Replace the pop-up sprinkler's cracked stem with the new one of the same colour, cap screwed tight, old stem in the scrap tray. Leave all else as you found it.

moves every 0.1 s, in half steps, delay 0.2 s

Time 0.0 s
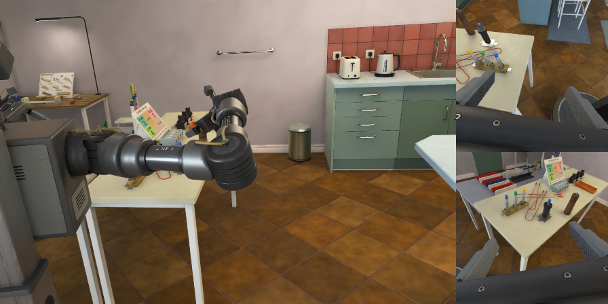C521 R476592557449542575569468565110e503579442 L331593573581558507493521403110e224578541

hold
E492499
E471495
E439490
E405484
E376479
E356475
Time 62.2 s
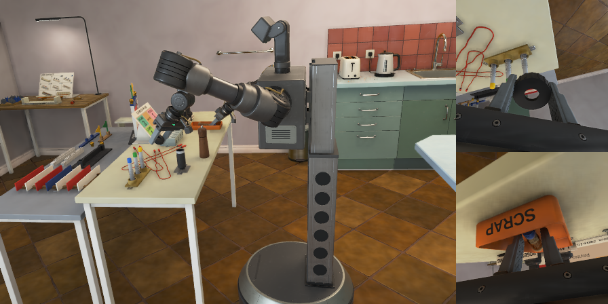C521 R467668819433569526463500407027e569589793 L426620602441579516444474422047e462541535

R493410485504494498500
R485420463512482497500
R477444440520472495500
R470458421526462494500
R465462410530456493500
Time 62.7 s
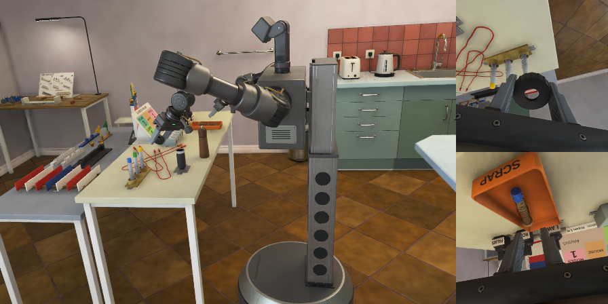C521 R466650813432569524472506404027e573586792 L426620601441579516444474422047e462541535

R464464404532454492500
R463464402532454494500
R464464404532454494500
R464464404532454492500e447486500
R463466407532454492500e440482499
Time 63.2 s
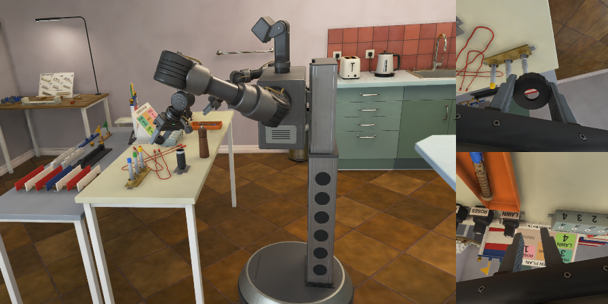C521 R457640790428567516511533406027e566585793 L426620601441579516444474422047e462541535

R464468404532454494500e438482496
R465474406531456496500e439482493
R464474404532454498500e430482493
R464476404532454498500
R466480403532454498500
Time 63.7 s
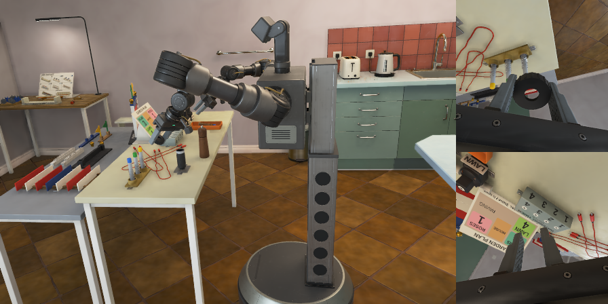C521 R447632766427568506547556432027e550581792 L426620601441579516444474422047e462541535

R466482403533454500500
R465484406532456503500
R465488406532454503500
R466490403530454504500e427480470
R466490403531454505500
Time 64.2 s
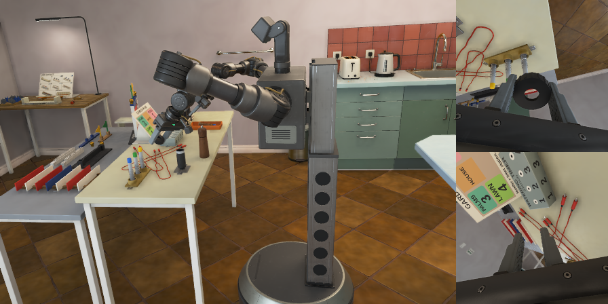C521 R438628741427568496566570475027e531577787 L426620601441579516444474422047e462541535

R466490403531454505500
R467492405531454505500
R467492405531454505500
R467492405531456505500e430476449
R467492405531456505500
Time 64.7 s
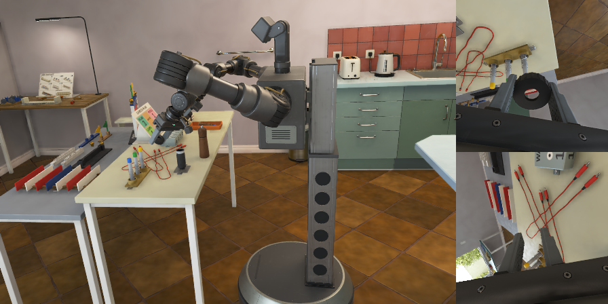C521 R429625716428568485564573524027e511573777 L426620601441579516444474422047e462541535

R467492405532454507500
R468494407532454507503
R467496405530454508500
R467498405530454508506
R467500405529454511500e447484430
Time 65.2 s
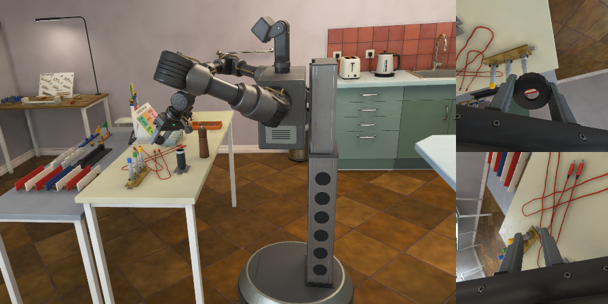C521 R421624691432570476542563566029e494568761 L426620601441579516444474422047e462541535

R467502405530454512504
R467502405529454515500
R469506406526454514505
R468508407526454514500
R467508405527452516505
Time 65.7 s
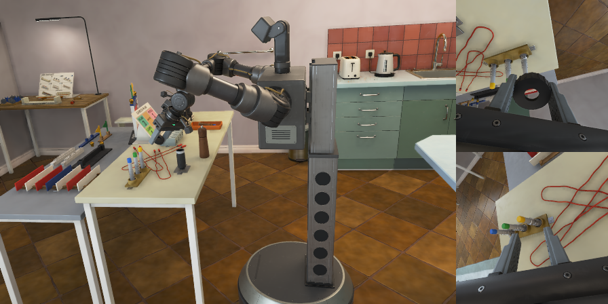C521 R412624667437571468503544590042e482566742 L426620601441579516444474422047e462541535

R467506405525452517500
R468508409525454517504e472492416
R470508412525456515500
R471508414525458515503
R475516423522462514500
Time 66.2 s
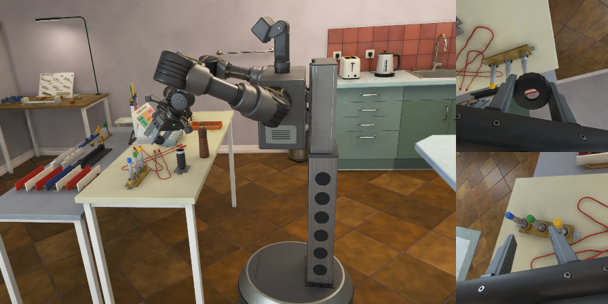C521 R403627642443571459460519590051e473565721 L426620601441579516444474422047e462541535

R478524433518466511500
R485536458512478507500
R493542479506488504500
R498532496
R500510500
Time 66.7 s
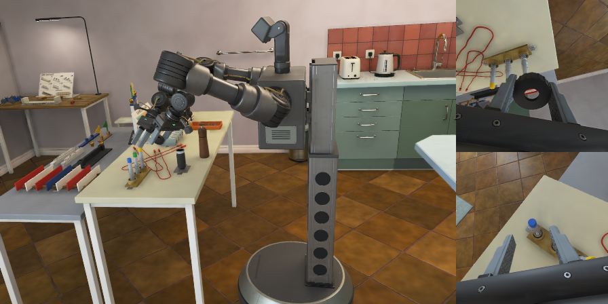C521 R398633626449573456435501576054e470568705 L426620601441579516444474422047e462541535

hold
hold
R489514492501500502496
R479532483501502502489
R468546475
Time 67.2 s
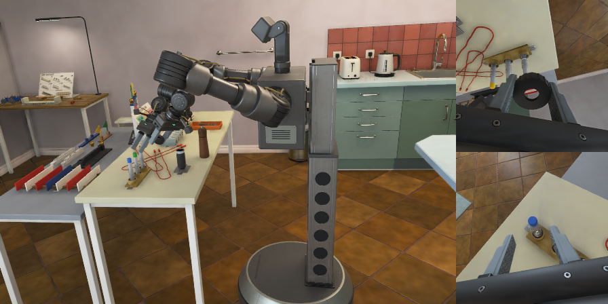C521 R397636626449573455434500576054e470570704 L426620601441579516444474422047e462541535

R465548472498502501497
R471542476
R480530481501500502500
R489514490
hold
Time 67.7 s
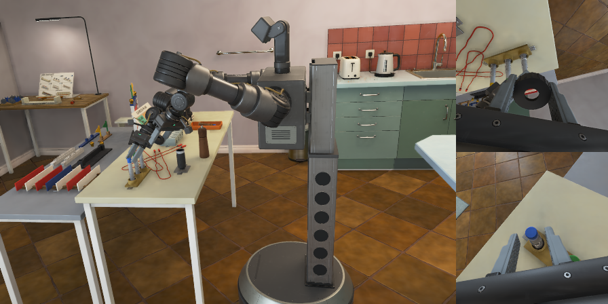C521 R390647620448573456435500576040e469580692 L426620601441579516444474422047e462541535

hold
hold
R501500502500500500460
hold
R500500500
hold
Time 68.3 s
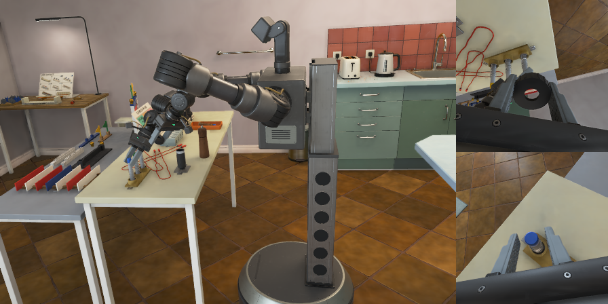C521 R389648619448573456435499576040e469581691 L426620601441579516444474422047e462541535

hold
hold
hold
hold
hold
hold
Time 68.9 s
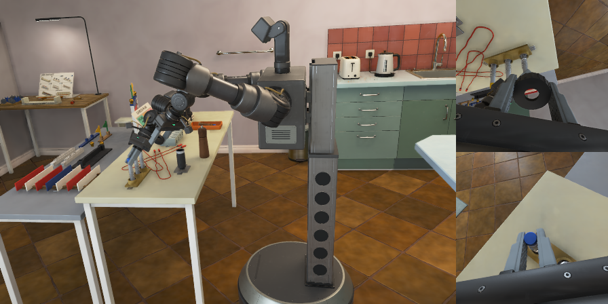C521 R389648619448573456435499576016e469581691 L426620601441579516444474422047e462541535

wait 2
R500478500
R500454500
R504430503
R509418505
R516404510
R526396519500502500500
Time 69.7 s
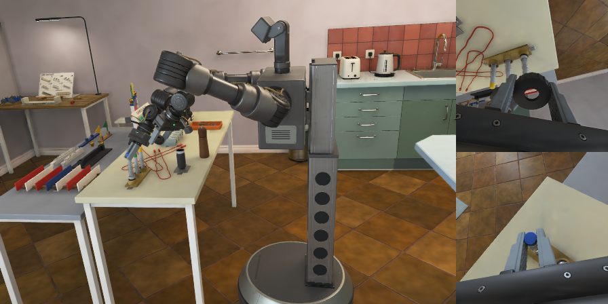C521 R389640619447573456435499576016e469575692 L426620601441579516444474422047e462541535

R547406535499506498500
R569428549499512498500e523426578
R584458562499516498500
R594480569500520500500
R597496570499520498500
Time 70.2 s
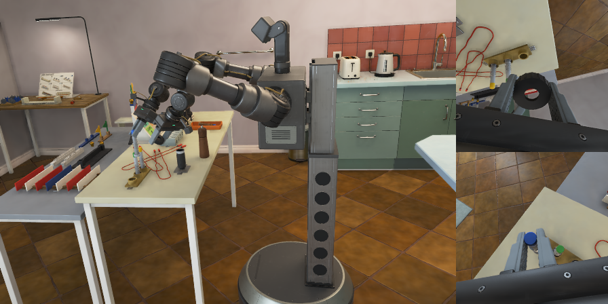C521 R401616627445573459440500580016e474554708 L426620601441579516444474422047e462541535

R598500569499522498500
R599502571501522497500
R596506568502522499500
R586516561501520497500
R569530549499516498500e514484516
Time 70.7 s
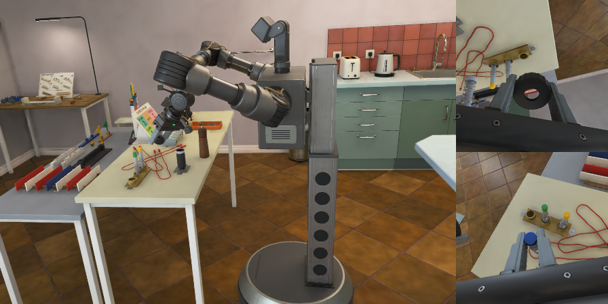C521 R425614645438573469456500590016e481547725 L426620601441579516444474422047e462541535

R543544531499510498500
R519548513
R505532502
hold
hold
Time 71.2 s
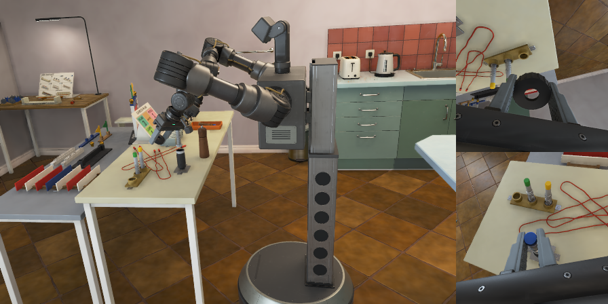C521 R438623654436573475465501593016e481548727 L426620601441579516444474422047e462541535

hold
hold
hold
R499502503503500501500
R500504504
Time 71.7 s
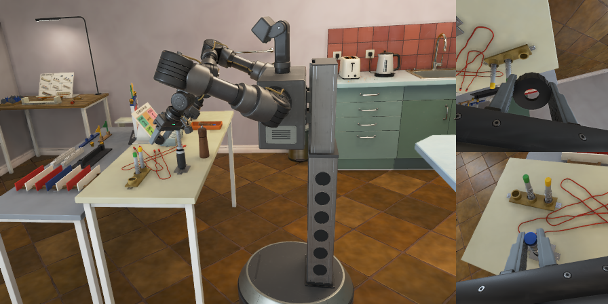C521 R438623654436573475464501593016e481548727 L426620601441579516444474422047e462541535

R501508502
R501510502
R500512500
R500512500
R500512500
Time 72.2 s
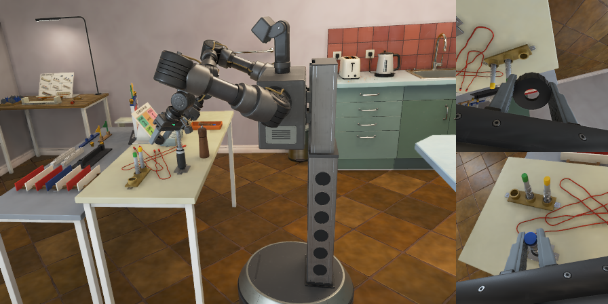C521 R438625654436573476464499593016e480549726 L426620601441579516444474422047e462541535

R500510500
hold
hold
R501500502
hold
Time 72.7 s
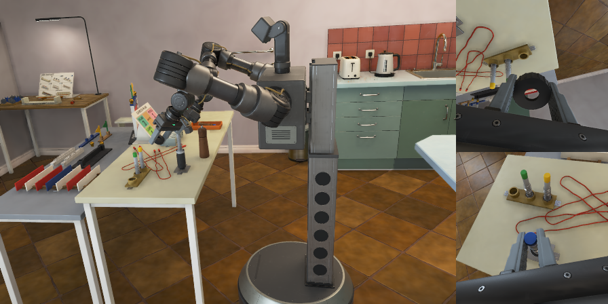C521 R438627654436573476464500593016e480551726 L426620601441579516444474422047e462541535

hold
R500500500
R500510500
R500526500
R500544500
R500558500
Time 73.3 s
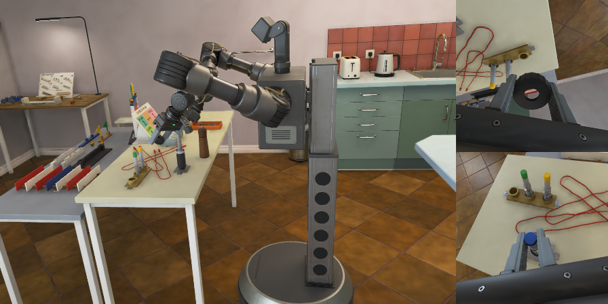C521 R438629654436573476464500593016e479552726 L426620601441579516444474422047e462541535

R500558500
R500552500
R500538500e490528493
R502528499
R502518499
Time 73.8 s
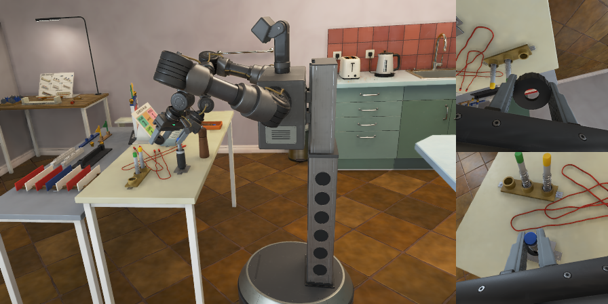C521 R438642654436573476465500594016e475563725 L426620601441579516444474422047e462541535

hold
R500502500500502500524
hold
R500502500500500500500
hold
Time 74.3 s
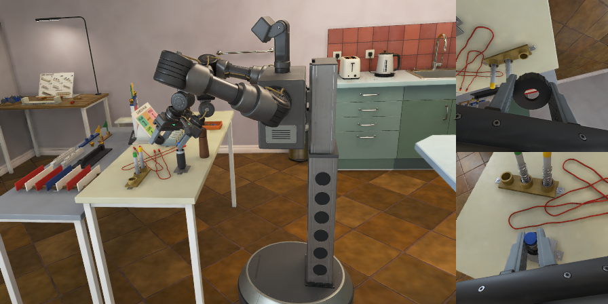C521 R438645654436573476465500594016e475565725 L426620602441579516444474422047e461541535

hold
hold
hold
hold
R514482507 L504504518499500494500
R526464519500502500503 L510508540498498486500
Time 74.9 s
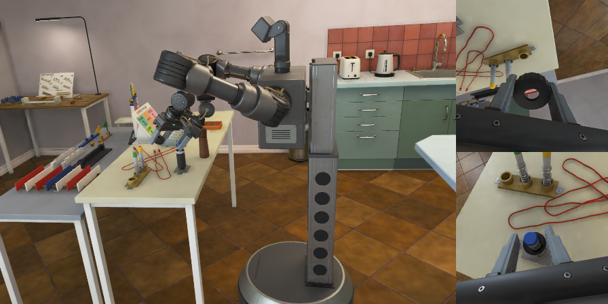C521 R438645654436573476465500594040e475565725 L426620601441579516444474422047e461541535

R519448551500510500500 L518514567496494478500
R501444583500518500506 L524516584494492472500
R480446609500524500500 L527520596494492468500
R464454621499528498504e552468584 L526520598493494466500e484498607
R456458624499530498500e556474582 L527520596495492465500e488504607
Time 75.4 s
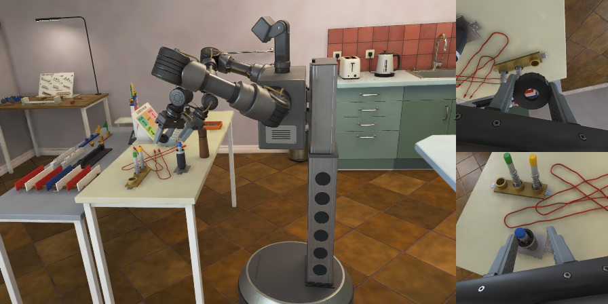C521 R441634666434573482473499596046e481554735 L429623616455588511443481420047e456539555

R456456624500530500504e554480574 L527518596495492465500e490512606
R459456621500528500500e553484566 L530518597495492465500e493520607
R461460615500526500500 L527518596494494468500e497524607
R469468594500522500500 L526526589495494469500e501532601
R479476563502516499500 L522532576496494473500e501538588
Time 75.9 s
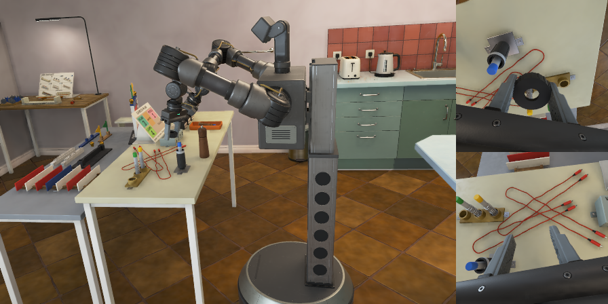C521 R430623697432573498498501600054e495549754 L437628641484599503445494417047e454542583

R489488529 L512544545497496484500e498538556
R494494507501504502500 L504550518499498494500
L502550504
R501500497500500500500 L500542500
L502524499
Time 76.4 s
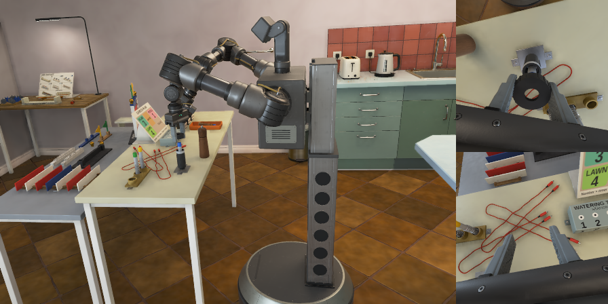C521 R426619709432573505508500600054e498548757 L440639654500600500448500415047e453552597

L500508500
hold
hold
hold
hold
L500502500
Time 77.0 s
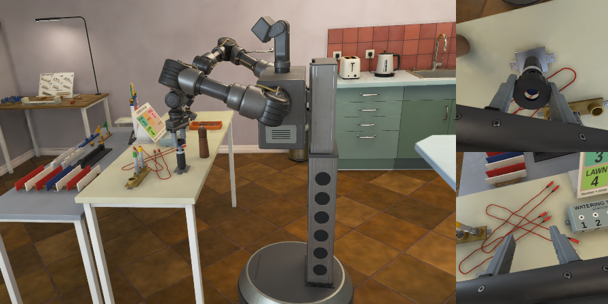C521 R426619709432573505508500600054e498548757 L440643654500600500448500415047e452554597

L500506500500498500500
L502510499
L502512499
L500510500
L500510500
L500510500
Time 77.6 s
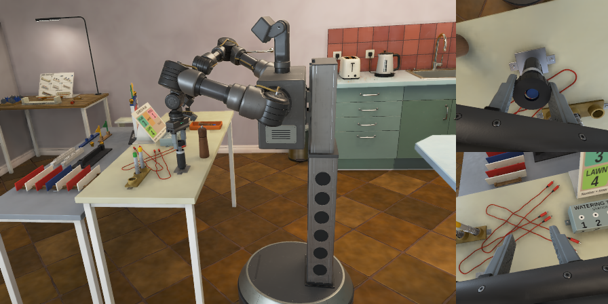C521 R426619709432573505508500600054e498548757 L440645654500600500448500414047e452556597

L500512500
L500512500
L500512500
L500510500
L500510500
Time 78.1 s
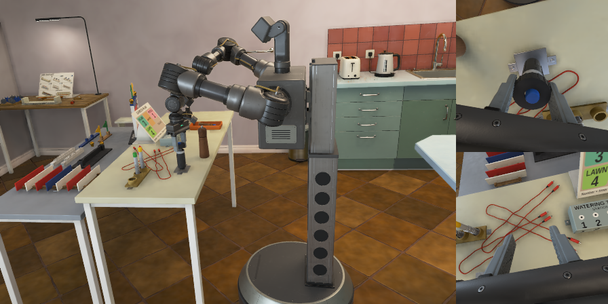C521 R426619709432573505508500600054e498548757 L440648654500600500448500414047e451558598

L502510499
L502512499
L500512500
L500512500
L500508500
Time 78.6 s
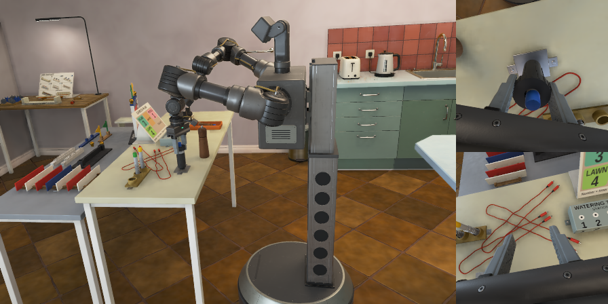C521 R426619709432573505508500600054e498548757 L440651654500600500448500414047e451560598

hold
hold
hold
L503504501500546500500e506486504
L503504501500592500500
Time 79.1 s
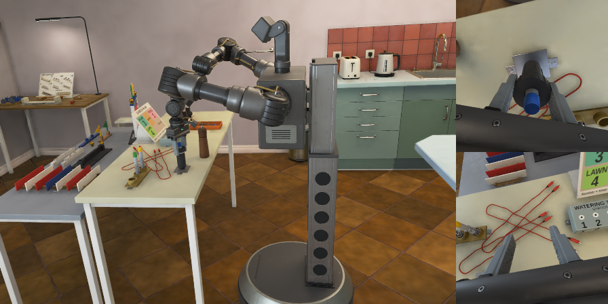C521 R426619709432573505508500600054e498548757 L440652654500600500448500414047e451561598

L503502501500616500500
L503502501500618500500e511474510
L503502501500618500500
L503502501500618500500e515472513
L503502501500618500500
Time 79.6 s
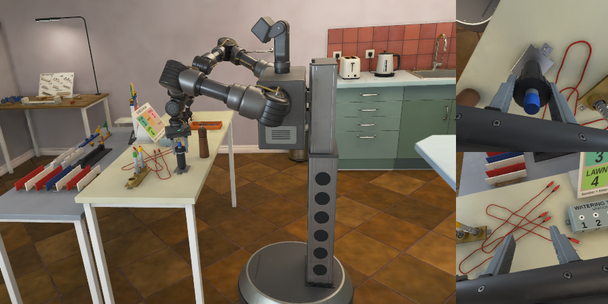C521 R426619709432573505508500600054e498548757 L440652654500600500401500490047e453554600

L503502501500620500500
L503502501500620500500
L503502501502618499500e505492506
L504502500502618499500e499500498
L504502500502618499500e496504497
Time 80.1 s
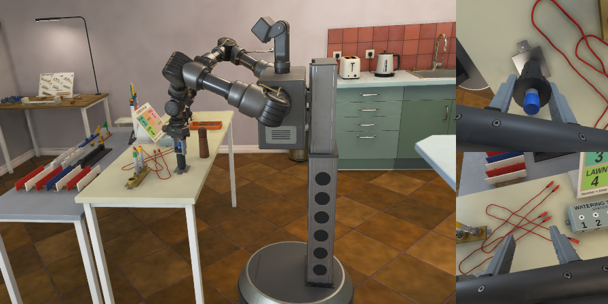C521 R426619709432573505508500600054e499548757 L440652654500600500441500581047e456549603

L504502500502618499500
L504502500502618499500e498502496
L504502500502618499500e497502495
L504502500502618499500e496504495
L504502500502616499500e496504497
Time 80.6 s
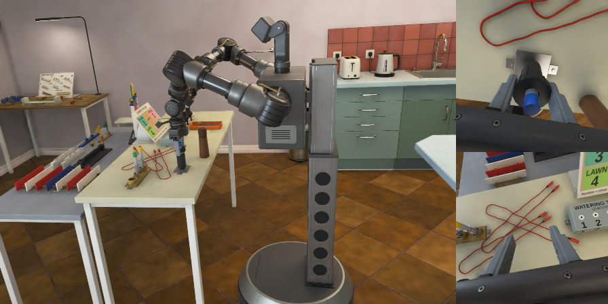C521 R426619709432573505508500600054e499548757 L440652654500600500540500592047e457549603

L504502500502616499500
L504502498502618499500e498502496
L504502498502620499500e494508492
L504502498501618497500e496506495
L504502498499616498500e496504497
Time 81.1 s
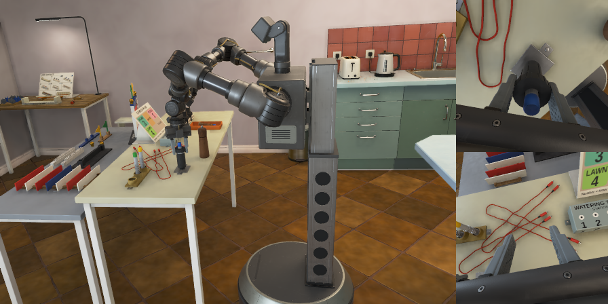C521 R426619709432573505508500600054e499549757 L440652655499600500599501511047e457549603

L504502498500616500500
L504502498499616498500e499500498
L504502498499618498500e497506499
L502502499500616500500
L502502499500616500500
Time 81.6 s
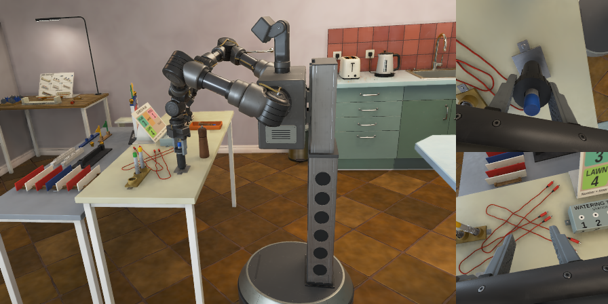C521 R426619709432573505508500600054e498548757 L440652655500600500560500420047e456549603

L502502499500610500500
L502502499500570500500
L502502499500528500500
hold
hold
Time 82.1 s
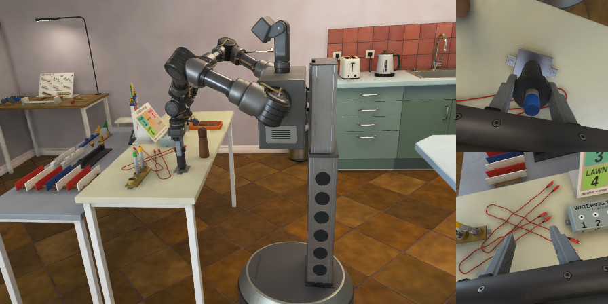C521 R426619709432573505508500600054e498548757 L440653654500600501492501400047e459546605

L500500500500500500500
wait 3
L500500500500498500513
hold
L500500500500500500500
hold
L500500500500496500500
L502500499500462500500
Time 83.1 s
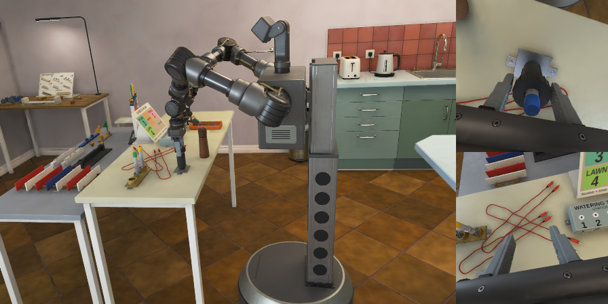C521 R426619709432573505508500600054e498548757 L440653654500600501491501400060e459546605

L502500499500418500500
L500500500499390498500
L500500500499384498500
L500500500500382500500
L500500500500384500500
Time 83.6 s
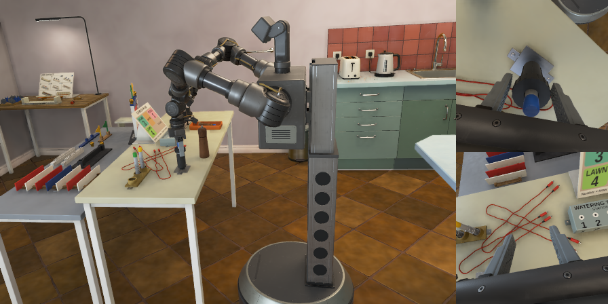C521 R426619709432573505508500600054e498548757 L440653655501600500548500412060e456550602

L500500500500384500500
L500500500500384500500
L500500500498386501500
L500500500499384498500
L500498500500382500500e492520493
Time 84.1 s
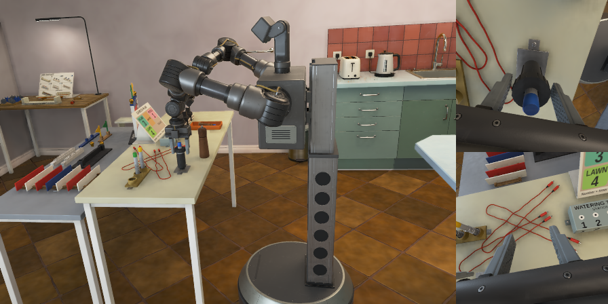C521 R426619709432573505508500600054e498548757 L440653654500600501600500497060e452558599

L501500497500384500500
L502500499500386500500e495516498
L500500500499384498500e498508501
L500500500500384500500e501498502
L500500500500382500500e501498502
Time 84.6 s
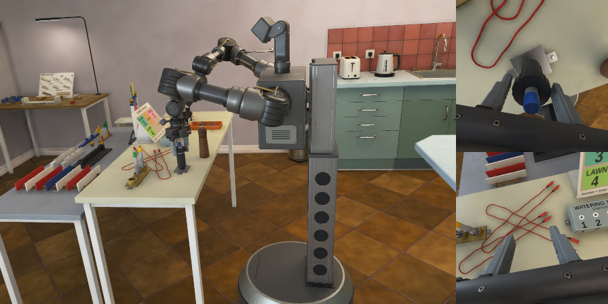C521 R426619709432573505508500600054e499548757 L440652654500600501554499584060e450562597

L500498500500384500500e499500498
L500500500499384498500e500500500
L502500499499384498500e502496504
L500500500500384500500
L500498500498384501500e501500502
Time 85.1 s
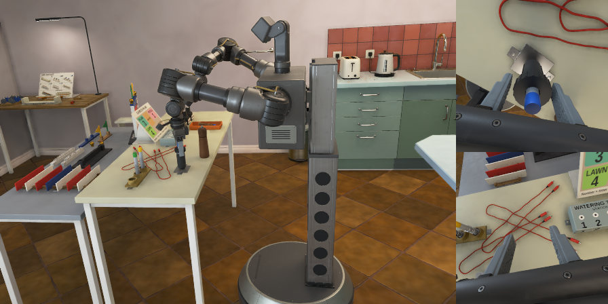C521 R426619709432573505508500600054e498548757 L440653654500600501454500589060e450562597

L500500500499382498500e501500502
L500500500500384500500e503492501
L500500500500384500500
L502500499500384500500e500500500
L502500499499384498500e500502500
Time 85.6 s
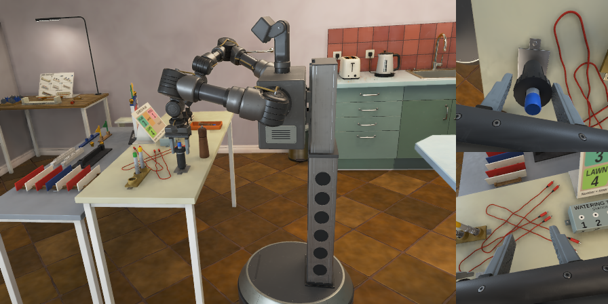C521 R426619709432573505508500600054e498548757 L440652654500600500400500506060e450562597

L500500500499384498500e500502500
L500500500500388500500e499502498
L500500500500420500500
L500500500500464500500
hold
